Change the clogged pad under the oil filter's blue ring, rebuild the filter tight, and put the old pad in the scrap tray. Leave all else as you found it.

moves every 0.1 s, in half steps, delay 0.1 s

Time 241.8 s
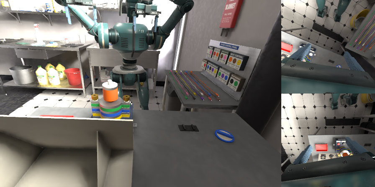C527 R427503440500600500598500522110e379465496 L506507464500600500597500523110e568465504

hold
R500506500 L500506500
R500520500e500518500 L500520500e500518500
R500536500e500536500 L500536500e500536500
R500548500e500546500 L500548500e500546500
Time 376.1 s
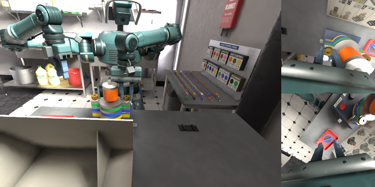C527 R422551382500600500584500446034e357521413 L488568371501600500400501498024e537507427

L500500497499500501510
hold
hold
hold
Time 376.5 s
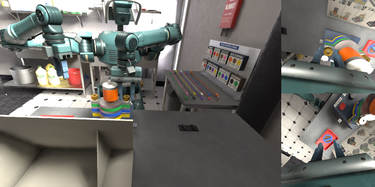C527 R422551382500600500584500446034e357521413 L488568370500600499400500498034e537507427

L503500497
L509500486
L516500474
L523500475
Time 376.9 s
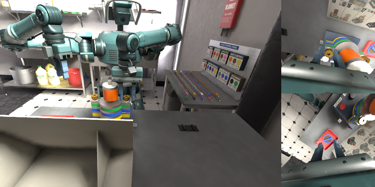C527 R422551382500600500584500446034e357521413 L489567368500600499400500498035e537508427

L533500483
L543500496
L544500511
L525500529
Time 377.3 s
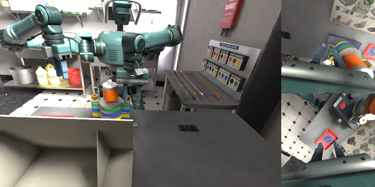C527 R422551382500600500584500446034e357521413 L496567366500600498400500497034e540508428

L509500538
L496500542
L490500539503502500500
L478500532
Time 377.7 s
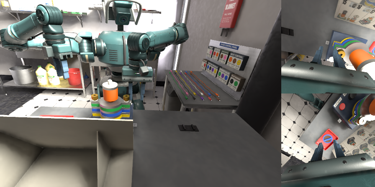C527 R422551382500600500584500446034e357521413 L498567373501600499400501497033e546506430

L465500522
L455500507
L451500491
L470500471
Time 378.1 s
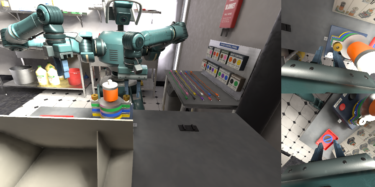C527 R422551382500600500584500446034e357521413 L491567376501600501400501499034e543505429

L489500456
L503500456
L508500465
L521500472
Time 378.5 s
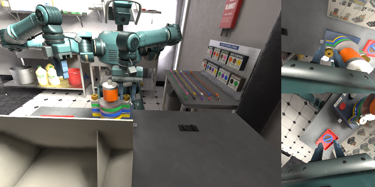C527 R422551382500600500584500445034e357521413 L489567368500600500400500498035e536508427

L532500481
L541500494
L544500511
L526500528
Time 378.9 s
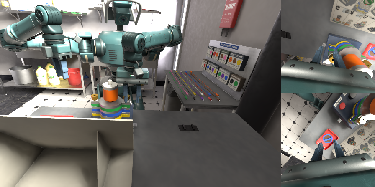C527 R422551382500600500584500446034e357521413 L496567366500600499400500497034e540509427

L509500538
L496500542
L489500541
L478500532
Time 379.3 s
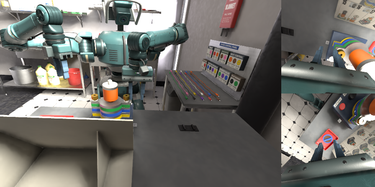C527 R422551382500600500584500446034e357521413 L498567373501600499400501497033e546506430

L465500522
L455500507
L451500491
L470500471
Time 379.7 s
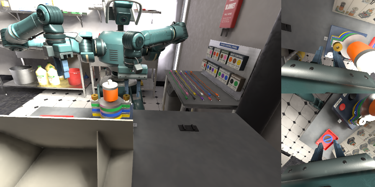C527 R422551382500600499584500446034e357521413 L491567376501600501400501499034e543506429

L489500456
L503500459
L510500463
L519500471
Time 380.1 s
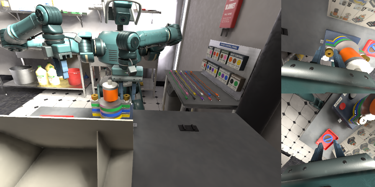C527 R422551382500600500584500445034e357521413 L489567368500600500400500499035e537508427

L533500480
L540500496
L535500514
L519498526e529482514
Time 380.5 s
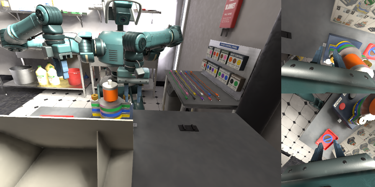C527 R422551382500600500584500446034e357521413 L497567367500600499400500497033e540509427

L506500536
L496500539
L490498539
L479498528
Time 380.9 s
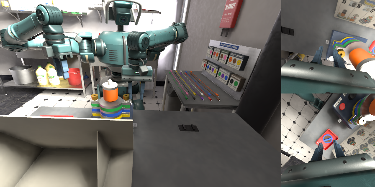C527 R422551382500600500584500446034e357521413 L498567373501600499400501498033e546505431

L465498519
L457498504
L458500487
L468500469
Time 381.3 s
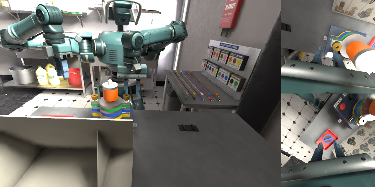C527 R422551382500600500584500446034e357521413 L491566376500600501400500499034e542505429

L483500461
L491500476
hold
hold
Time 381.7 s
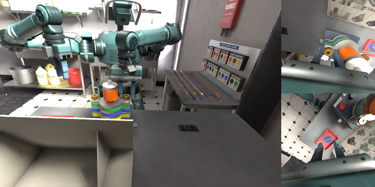C527 R422551382500600500584500446034e357521413 L488566370500600500400500498034e537507427

hold
L500500500500500500466
hold
hold
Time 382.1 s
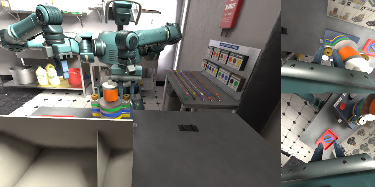C527 R422551382500600500584500446034e357521413 L488566370500600500400500498026e537507428

hold
L500500500500498500500
L500500500500488500500
L500498500500472500500
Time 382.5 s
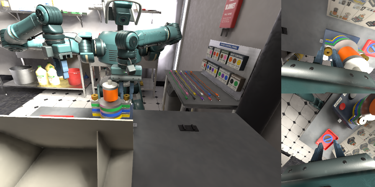C527 R422551382500600500584500446034e357521413 L488566370500600500400500495025e537507428

L500496500500438500500
L500492500500412500500
L500494500500434500500
L500496500500472500500
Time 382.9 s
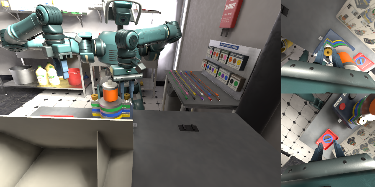C527 R422551382500600500584500446034e357521413 L488565370500600500413500450025e536504428

L500500500
hold
L500496500
L500478500
L503464503500494500500
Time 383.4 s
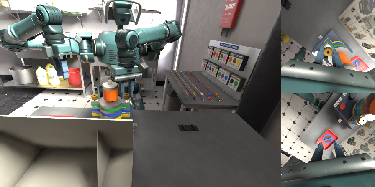C527 R422551382500600500584500446034e357521413 L488565370500600500414500448025e536504429

L523472519500468500500
L551496537500438500500
L573528552501412501500e578468539
L576552557501402501500
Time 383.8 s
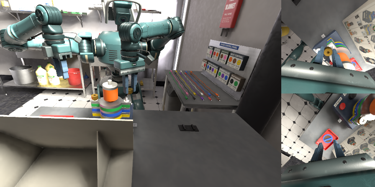C527 R422551382500600500584500446034e357521413 L495561375500600499434500425025e546498434

L566572553501412501500
L555584541500428500500
L536592527501452499500
L519596515501472499500
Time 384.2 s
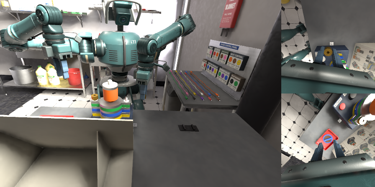C527 R422551382500600500584500446034e357521413 L509579386500600499489499401025e556498438

L508596506
L503594500
L500584500
L500570500
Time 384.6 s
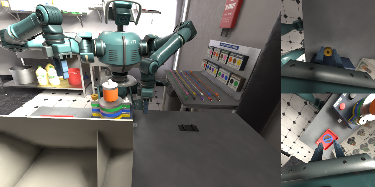C527 R422551382500600500584500446034e357521413 L510599387501600500493500400025e555507434

L500550500
L501532499
L500516500
hold
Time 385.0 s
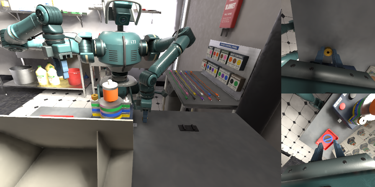C527 R422551382500600500584500446034e357521413 L510606387501600500493500400025e555511432

hold
L500504500500500500510
hold
hold
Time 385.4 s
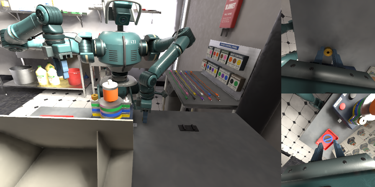C527 R422551382500600500584500446034e357521413 L510607387501600500494500400035e554511432

hold
L500496500
L500478500
L500454500
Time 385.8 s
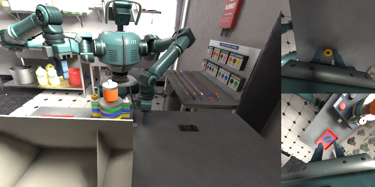C527 R422551382500600500584500446034e357521413 L510605387501600500493500400035e555510432

L500430500
L500416500
L497408500
L497408500
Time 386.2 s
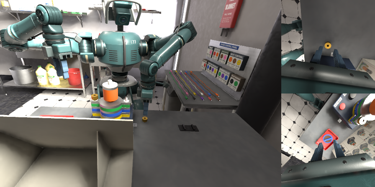C527 R422551382500600500584500446034e357521413 L510589387501600499494499400035e556502436

L490410493501498501500
L479414484
L457420469500496500500
L436424453500494500500
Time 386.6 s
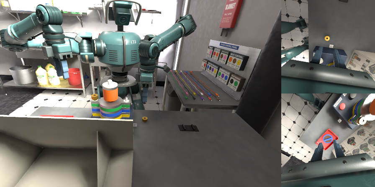C527 R422551382500600500584500446034e357521413 L505570383500600500495500400035e553496438

L421438442500492500500
L418454440500490500500
L439484456
L464508473500496500500
